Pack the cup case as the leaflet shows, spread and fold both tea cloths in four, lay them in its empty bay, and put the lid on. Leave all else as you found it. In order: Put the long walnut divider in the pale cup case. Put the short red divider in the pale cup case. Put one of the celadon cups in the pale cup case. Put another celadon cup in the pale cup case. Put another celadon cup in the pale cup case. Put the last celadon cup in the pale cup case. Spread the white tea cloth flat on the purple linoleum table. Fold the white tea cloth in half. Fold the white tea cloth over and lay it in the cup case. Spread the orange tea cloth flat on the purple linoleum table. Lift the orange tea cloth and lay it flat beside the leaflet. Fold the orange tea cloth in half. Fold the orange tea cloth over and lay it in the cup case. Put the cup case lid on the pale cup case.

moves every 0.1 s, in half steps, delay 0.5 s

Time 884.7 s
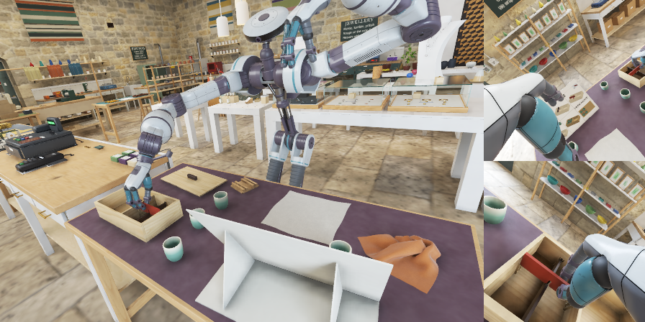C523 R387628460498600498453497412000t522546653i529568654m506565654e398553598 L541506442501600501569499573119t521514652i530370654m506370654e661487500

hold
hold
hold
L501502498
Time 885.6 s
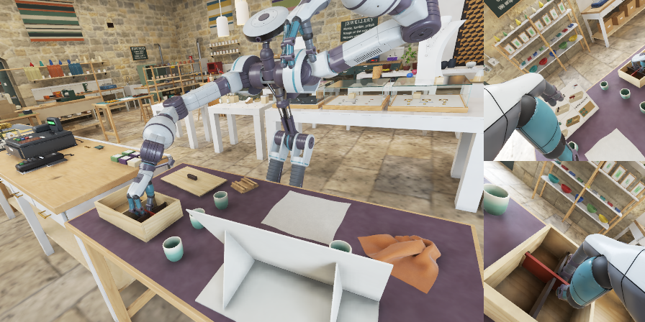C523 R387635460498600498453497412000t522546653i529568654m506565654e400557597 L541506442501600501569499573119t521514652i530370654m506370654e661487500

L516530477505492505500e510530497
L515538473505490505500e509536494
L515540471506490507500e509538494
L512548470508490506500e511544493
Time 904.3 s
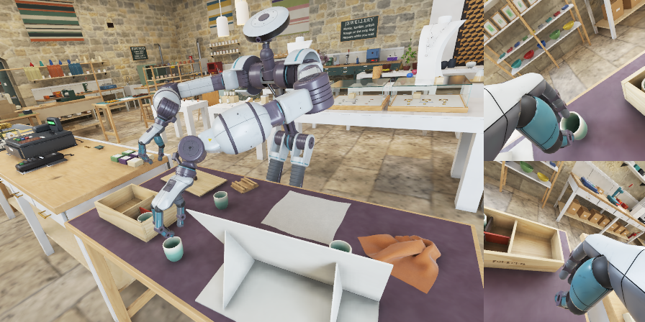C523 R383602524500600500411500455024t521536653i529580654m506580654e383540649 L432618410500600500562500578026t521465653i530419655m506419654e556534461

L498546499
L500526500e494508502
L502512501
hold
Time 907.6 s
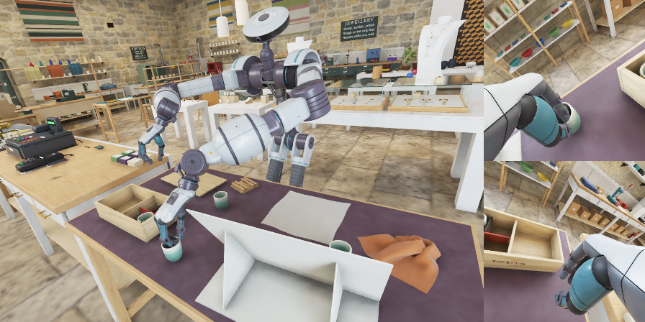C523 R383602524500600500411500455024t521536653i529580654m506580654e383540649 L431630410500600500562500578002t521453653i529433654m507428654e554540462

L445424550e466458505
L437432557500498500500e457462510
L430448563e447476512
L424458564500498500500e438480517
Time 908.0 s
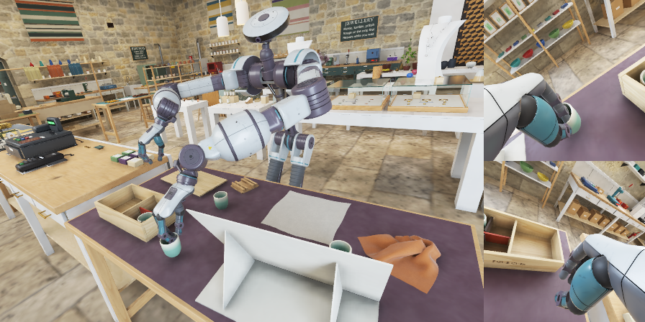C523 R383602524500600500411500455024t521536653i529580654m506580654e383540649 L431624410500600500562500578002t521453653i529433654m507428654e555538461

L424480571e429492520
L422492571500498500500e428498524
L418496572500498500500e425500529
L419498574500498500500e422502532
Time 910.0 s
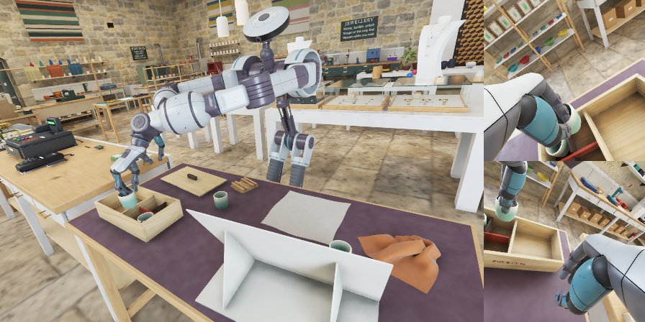C523 R383602524500600500411500455024t521536653i529580654m506580654e383540649 L380606458500600500557500582002t521453653i529433654m507428654e510530481

L498548501e494524508
L500534500e497520505
L501514498e499508502
L502506499t503475490i500515494m500510495
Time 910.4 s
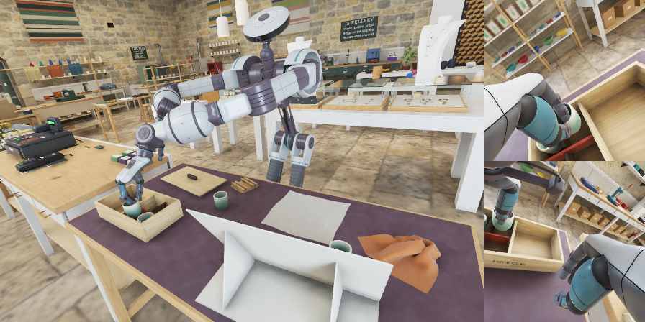C523 R383602524500600501411500455024t521536653i529580654m506580654e383540649 L382619458499600500558501582002t521453653i529433654m507428654e511536480

hold
hold
hold
L500500500
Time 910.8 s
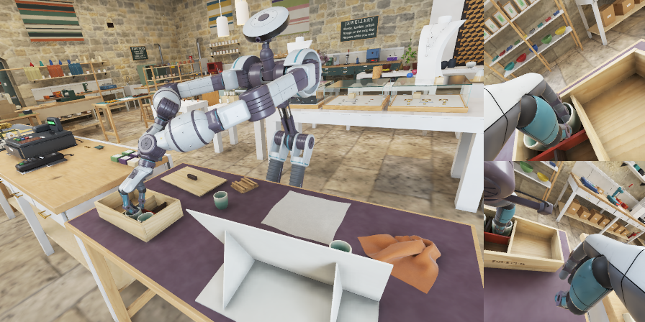C523 R383602524500600500411500455024t521536653i529580654m506580654e383540649 L381628458499600500558501581002t521453653i529433654m507428654e510541482

Lt501487496i499508497m500505498
Lt499500500i500501500m500501500
Lt500501500i500499500m500499500
hold
Lt500501500i500499500m500499500
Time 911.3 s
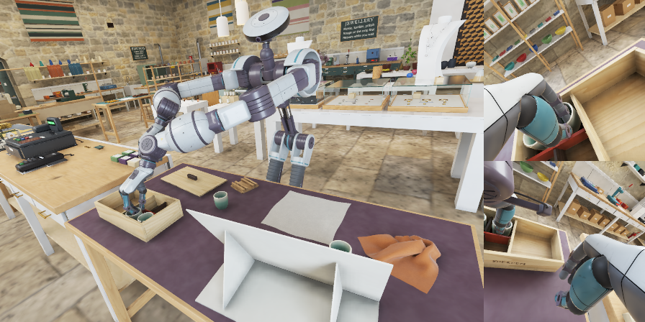C523 R383602524500600500411500455024t521536653i529580654m506580654e384540649 L381628458499600499558501582002t522453653i531433654m507428654e510542482

Li500499500m500499500
Lt500505500i500495500m500495500
Li501495499m500495499
Lt500506499m500495499
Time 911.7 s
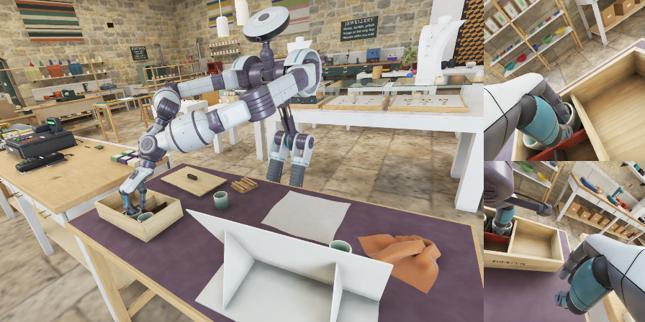C523 R383602524500600500411500455024t521536653i529580654m506580654e384540649 L381628458499600499558501582005t522455653i530432655m507427655e510542482

Lt500506500i500499500m500498500
L500486500t500504500
L500458500t500500501m500500501
L515438502t500498500i500501500m500502500
L545438506t500498500i500498500e550454463
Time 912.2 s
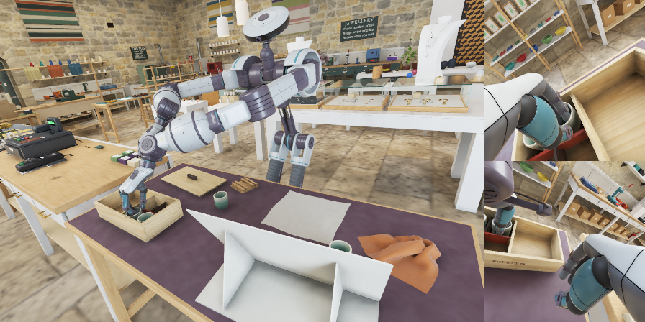C523 R383602524500600500411500455024t521536653i529580654m506580654e384540649 L381628458499600499558501582012t522457652i531427654m507423654e510542482

L577458510t500504500i500493500m499497500e576458450
L599480512502502499500i499493500e593470447
L612500515e602482449
L614504514501502498500e604486455
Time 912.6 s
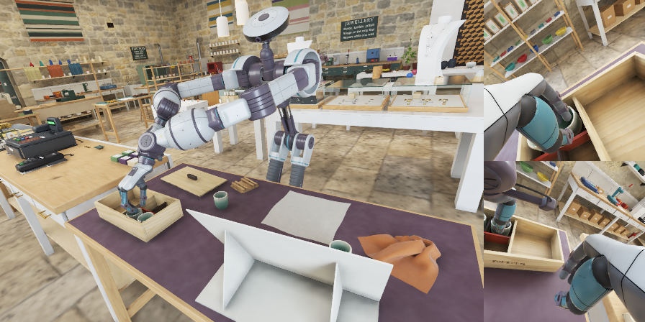C523 R383602524500600500411500455024t521536653i529580654m506580654e383540649 L381623458499600499558501581017t521461653i531426654m507421654e510540481

L612506517501504498500i500499500e602490462
L611504517e601490468
L612504517503502497500e600488473
L614508516503502497500e601494476
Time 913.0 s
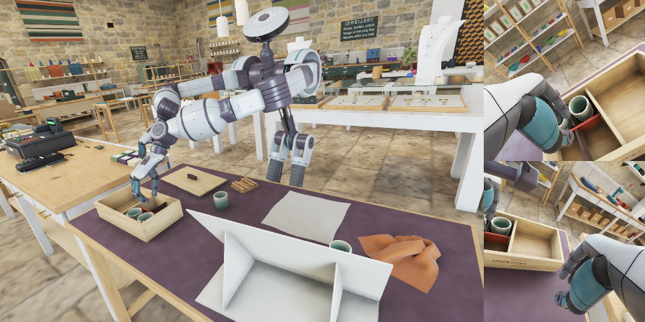C523 R383602524500600500411500455024t521536653i529580654m506580654e383540649 L398616460498600499559502581024t521464653i530420654m506419654e524532472

L614508516e602496480
L612506515501502498500e602494487
L614508516e601496491
L612508517501504498500e605498496
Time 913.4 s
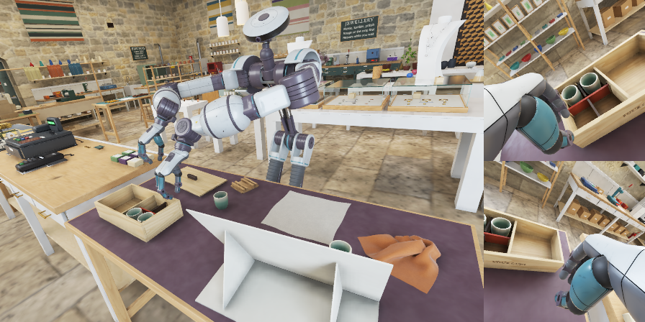C523 R383602524500600500411500455024t521536653i529580654m506580654e384540649 L420616463498600498560502580026t521465653i530419654m506419654e545530464

L589508515e581498499
L545504506e542498501
L513506503503500497500e506500500
L498502499e498500501
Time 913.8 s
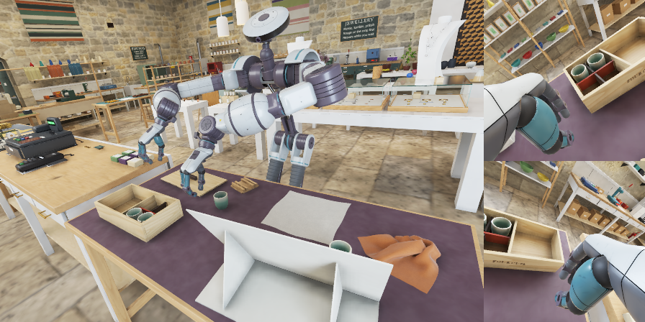C523 R383602524500600500411500454024t521536653i529580654m506580654e383540649 L443617466499600499561502579026t521465653i530419654m506419654e566529459

hold
hold
L502524501
L502550501
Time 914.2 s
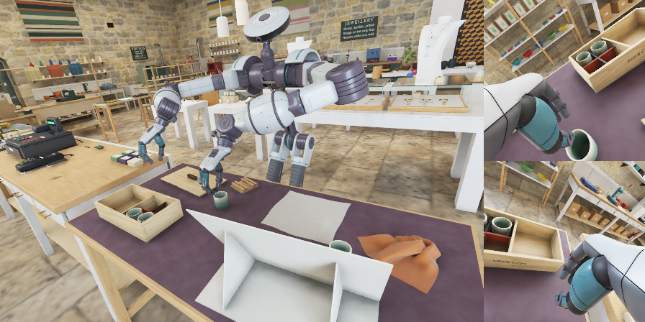C523 R383602524500600501411500455024t521536653i529580654m506580654e383540649 L458618468499600499562501578026t521465653i530419654m506419654e582528458

L501560502
L498546501e488518501
L500524500e492506500
L500508500
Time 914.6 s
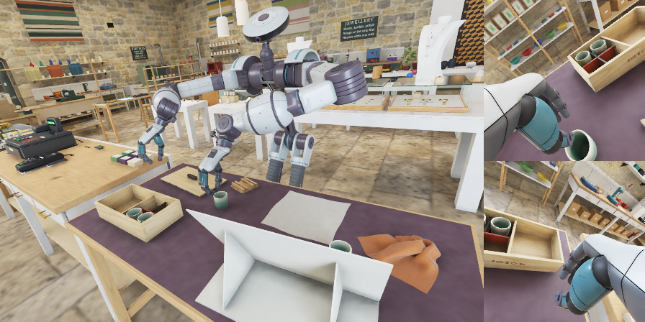C523 R383602524500600500411500455024t521536653i529580654m506580654e383540649 L458618468500600500562500578026t521465653i530419654m506419654e582528458

hold
Li500501500m500501500
Lt500497500i500504500m500505500
hold
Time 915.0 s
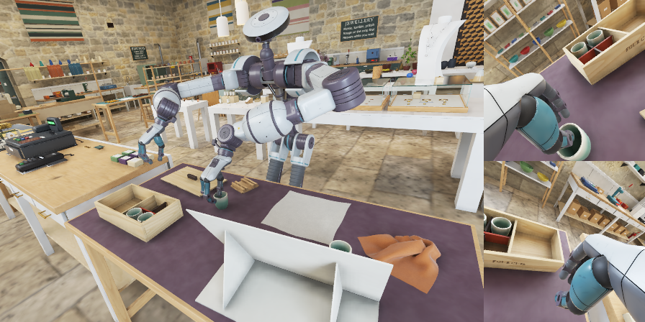C523 R383602524500600501411500455024t521536653i529580654m506580654e384540649 L458629468500600500562499578026t521465653i530419654m506419654e580534459

Lt500497500i500504500m500505500
Lt500497500i500505500m500505500
Lm500505500
Lt500497500i500505500m500505500
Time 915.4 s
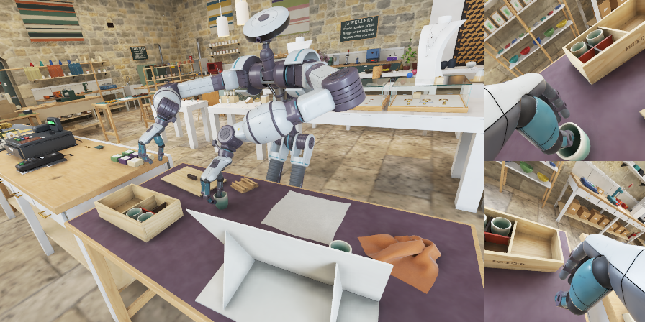C523 R383602524500600500411500455024t521536653i529580654m506580654e383540649 L458629468500600500562500578025t521465653i530419654m506419654e580534459

Lt500497500i500505500m500505500
Li500505500m500505500
Lt500497501i500505500m500505500
Lt500497501i500505500m500504500
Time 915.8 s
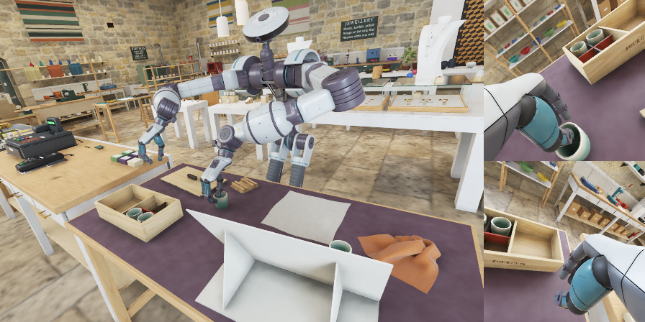C523 R383602524500600500411500455024t521536653i529580654m506580654e383540649 L458629468500600500562500578015t522461653i530425655m506426654e580534459

Lt500496500i500504500m500500499
Lt500494500m500499500
Lt499494500
Lt500494498i500504498m500502499
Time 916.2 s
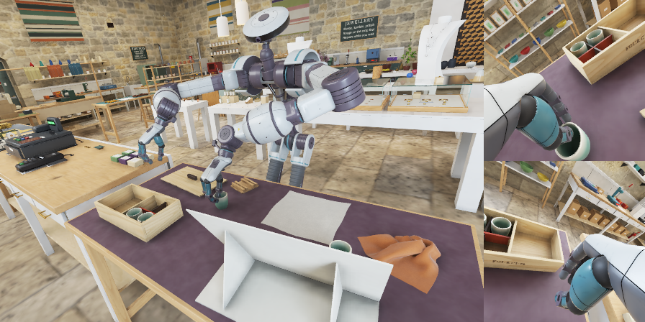C523 R383602524500600500411500455024t521536653i529580654m506580654e383540649 L458629468500600500562500578006t522458653i530431655m506432655e580534459

Lt501486494i499512495m500506497
Lt503477490i499518492m500509496
L500496500t503475489i499518492
L500476500m501507497
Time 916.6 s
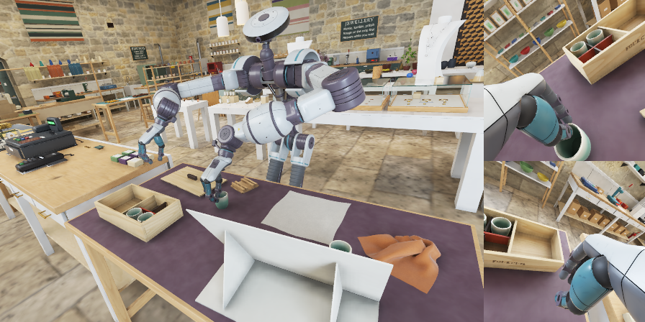C523 R383602524500600500411500455024t521536653i529580654m506580654e383540649 L458629468500600500562500578000t522454654i530434655m506433654e580534459

L496452499
L478432494t503476490
L456424489499498498500e465460499
L434424485e444458501
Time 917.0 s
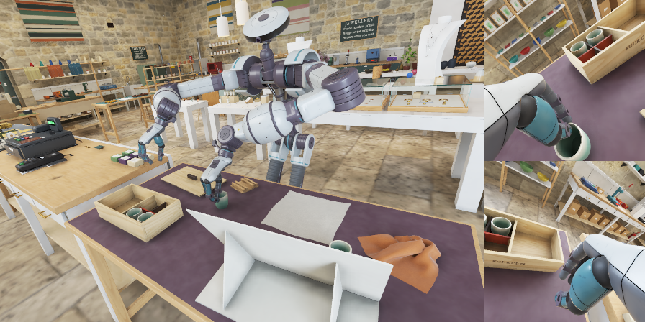C523 R383602524500600500411500455024t521536653i529580654m506580654e383540649 L458629468500600500562500578000t521452653i530436654m505435653e580534459

L420430480500496500500e435462503
L411448479500496500500e427476505
L406466476e415486509
L402482475500498500500e406496511
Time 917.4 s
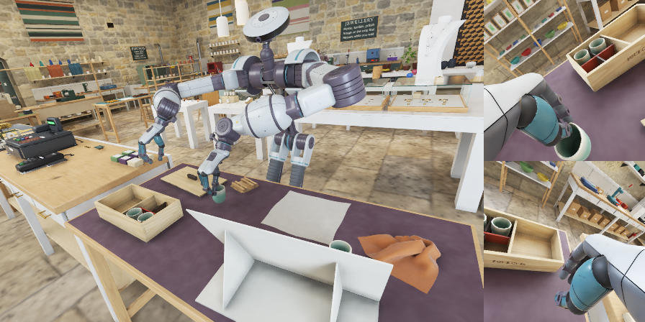C523 R383602524500600500411500455024t521536653i529580654m506580654e383540649 L455619467500600500562500578000t522452652i531436654m506435654e580531458

L398492474498496501500e407502515
L396498475e406508520
L396498475499498502500e407508525
L399502474499498502500e408512529
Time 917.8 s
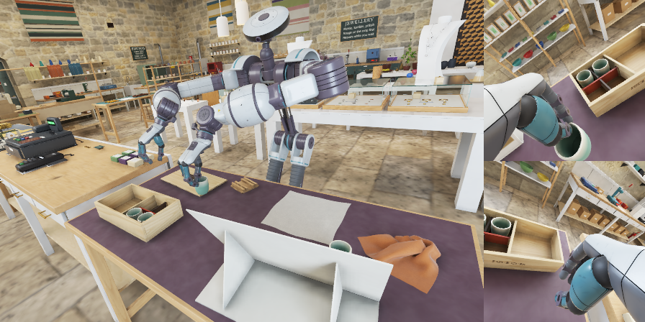C523 R383602524500600500411500455024t521536653i529580654m506580654e384540649 L439607464500600500560499580000t522452652i531436654m506435654e567523459

L406504476499496502500e413514530
L439504483
hold
hold
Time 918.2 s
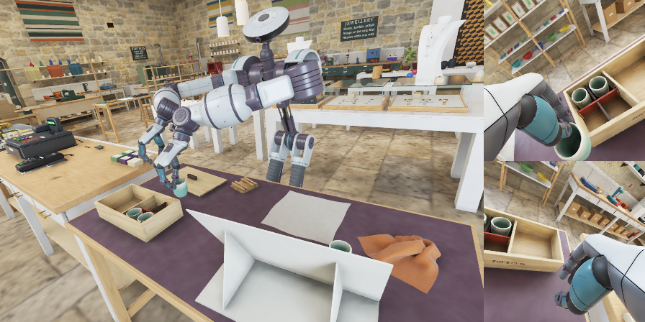C523 R383602524500600501411500455024t521536653i529580654m506580654e383540649 L418605459501600500559499581000t522452652i531436654m506435654e548523463

hold
L502502501
hold
L496504501t504476490i497518492
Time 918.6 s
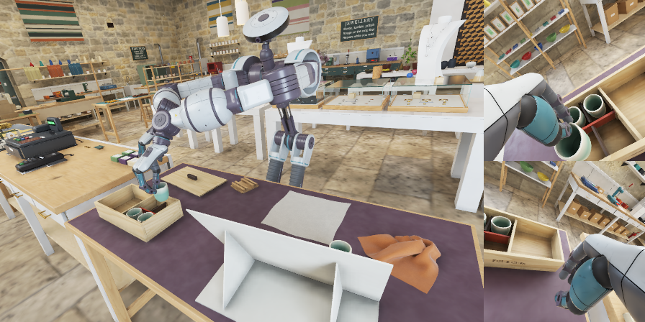C523 R383603524500600501411500455024t521536653i529580654m506580654e383541649 L402606455501600501557499582000t522452652i531436654m506435654e531526469

hold
hold
hold
L503520497505500503500
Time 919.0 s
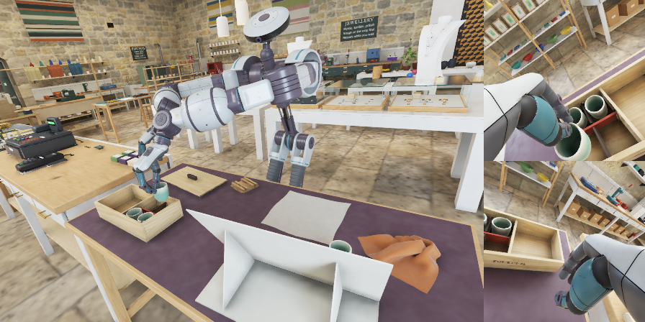C523 R383602524499600500411500455024t521536653i529580654m506580654e383540649 L403606455500600500557500582000t522452652i531436654m506435654e531526469

L505542495510500506500
L505562495
L501562496e499530502
L499564498e491528506
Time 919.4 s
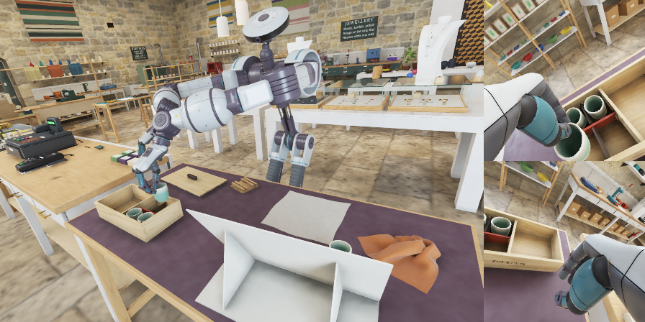C523 R383602524500600500411500455024t521536653i529580654m506580654e383540649 L402606455500600500557500582000t520452652i525435654m506437653e531526469

L498558501t506475490m500504498e491528506
L501550502e495528504
L501536502e497520503
L500518500
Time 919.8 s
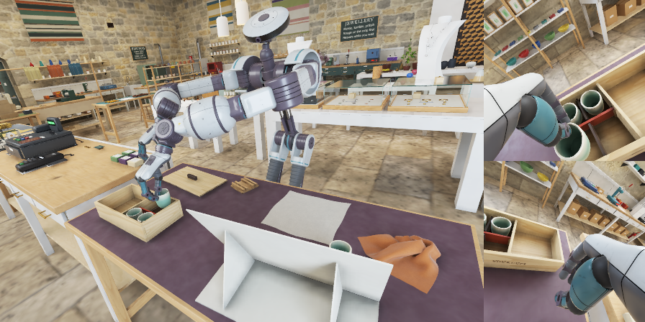C523 R383602524500600500411500455024t521536653i529580654m506580654e383540649 L403615454498600504557498582000t520452652i525435654m506437653e533531468

hold
hold
hold
hold
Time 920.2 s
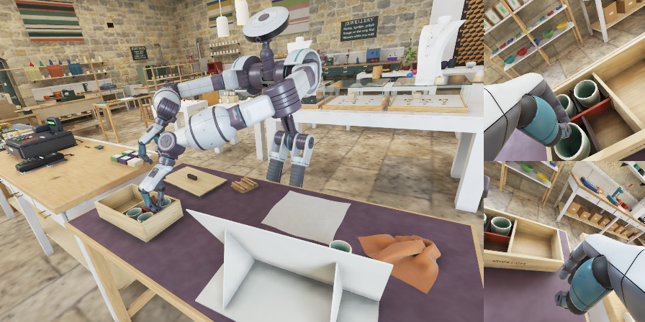C523 R383602524500600501411500455024t521536653i529580654m506580654e383540649 L402626454498600504557498582000t520452652i525435654m506437653e531537469

hold
L501498498
Li503520491
L502496499
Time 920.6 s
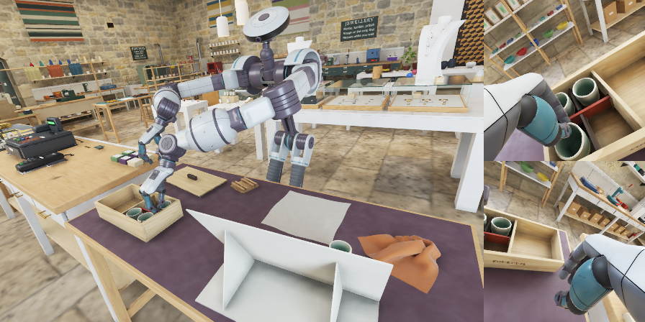C523 R383602524500600500411500455024t521536653i529580654m506580654e384540649 L402628455497600504557498582000t520452652i525435654m506437653e530538470

hold
L500498500t503475490i496515493
hold
Lt501487496i498508497m500503499
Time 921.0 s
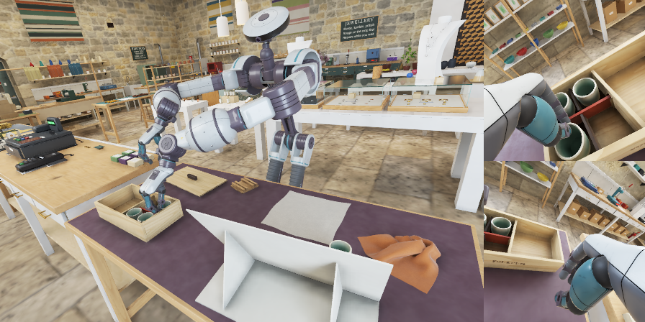C523 R383602524500600500411500455024t521536653i529580654m506580654e384540649 L403628454497600504557498582000t520452652i526435654m506437653e531538470

L500500500t501500500i503502499m500500501
Lt502501500i504501499m500499500
Lt501501500
Li501500500m500498500
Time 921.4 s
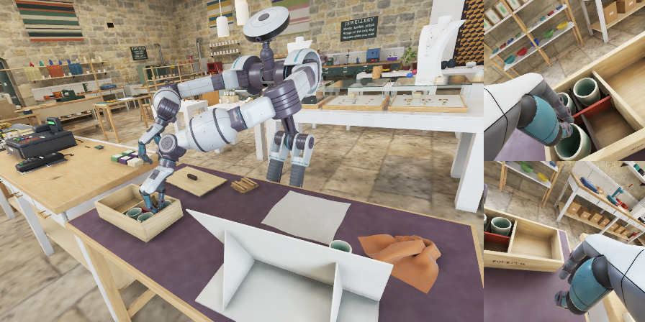C523 R383602524500600500411500455024t521536653i529580654m506580654e383540649 L403627454497600504557498582000t522452653i531437654m506435654e531538469

Lt500500499i501499500m500498500
Lt500504500i501495500m500494500
Lt499508500i500488500m500492500
Li498489500m500490500
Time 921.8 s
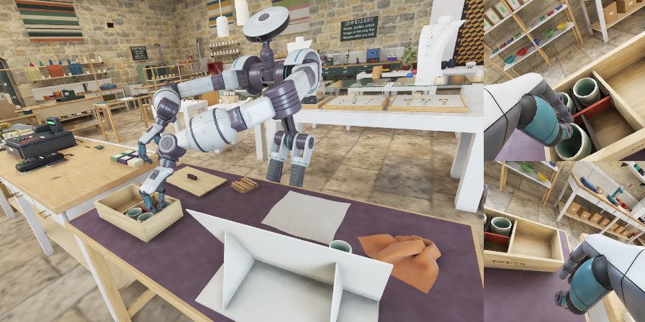C523 R383602524500600500411500455024t521536653i529580654m506580654e383540649 L403627454497600504557498582000t523455653i533436654m506435654e531538469

Lt499503500i496493501m500492501
Lt499499500m500494501
Lm500496501
L500484500i499500500
